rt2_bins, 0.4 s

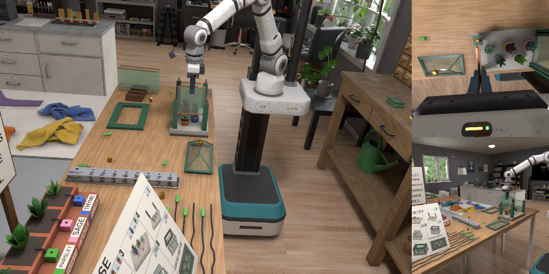R 436 -414 211, 0 0 -100, -100 1 0, 3. Base. Camera 1712 -427 733, -86 6 -50, 2 100 8

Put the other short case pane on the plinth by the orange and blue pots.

0 128 128 83 128 128 128 254 128 128 128
